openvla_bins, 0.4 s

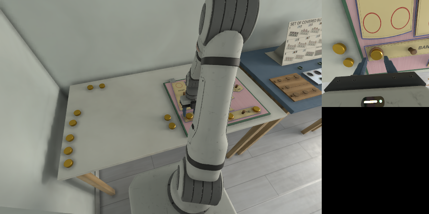R 160 35 820, 3 73 69, 98 -17 14, 50. Base. Camera 718, 0 -62 -78

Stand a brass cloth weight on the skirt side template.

85 142 107 128 128 128 126 128 128 128
